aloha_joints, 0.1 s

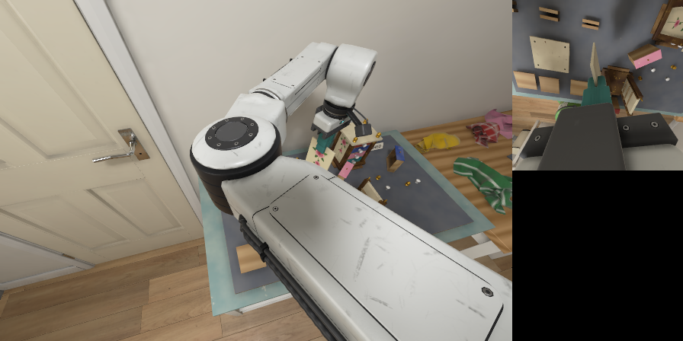R joints -31 79 89 80 -79 -89 -71, 853 -113 261, 0 0 -100, 36 -93 0, 3. Torso joints 598. Base. Camera 514 176 681, 58 -15 -80, -26 -97 0
[-0.540, 1.374, 1.550, 1.405, -1.377, -1.561, -1.234, 0.03, 0.598, 0.000, 0.000, 0.000]

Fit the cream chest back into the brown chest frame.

[-0.536, 1.409, 1.544, 1.505, -1.411, -1.590, -0.934, 0.00, 0.598, 0.000, 0.000, 0.000]
